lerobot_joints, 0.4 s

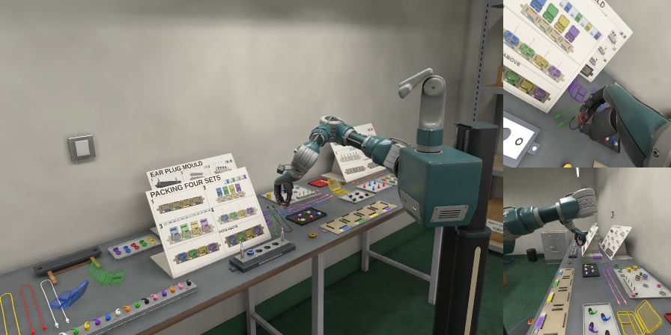R joints 114 55 -112 123 68 -100 119, 483 -239 141, 0 0 -100, 57 -82 0, 16, tips 14 30 124, 24 60 126, 6 60 125, -11 43 56, -22 41 51. Torso joints 605. Base. Camera 640 1098 668, -3 -96 -27, -100 4 -5
{"j1.pos": 114.1, "j2.pos": 55.3, "j3.pos": -112.3, "j4.pos": 123.1, "j5.pos": 68.0, "j6.pos": -100.0, "j7.pos": 119.3, "grip.pos": 16, "thumb_x.pos": 14.5, "thumb_y.pos": 29.6, "thumb_z.pos": 124.3, "index_x.pos": 24.2, "index_y.pos": 60.4, "index_z.pos": 126.3, "middle_x.pos": 5.7, "middle_y.pos": 59.9, "middle_z.pos": 125.3, "ring_x.pos": -10.6, "ring_y.pos": 42.9, "ring_z.pos": 55.7, "little_x.pos": -22.0, "little_y.pos": 41.5, "little_z.pos": 50.7, "t1.pos": 604.6, "forward.pos": 0.0, "left.pos": 0.0, "turn_left.pos": 0.0}

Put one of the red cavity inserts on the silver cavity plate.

{"j1.pos": 110.0, "j2.pos": 36.5, "j3.pos": -108.1, "j4.pos": 112.8, "j5.pos": 73.4, "j6.pos": -101.8, "j7.pos": 127.6, "grip.pos": 1, "thumb_x.pos": 16.3, "thumb_y.pos": 46.5, "thumb_z.pos": 119.4, "index_x.pos": 21.8, "index_y.pos": 49.2, "index_z.pos": 122.0, "middle_x.pos": 5.4, "middle_y.pos": 53.1, "middle_z.pos": 122.1, "ring_x.pos": -10.8, "ring_y.pos": 43.2, "ring_z.pos": 55.3, "little_x.pos": -21.2, "little_y.pos": 40.6, "little_z.pos": 51.6, "t1.pos": 605.7, "forward.pos": 0.1, "left.pos": 0.0, "turn_left.pos": 0.0}
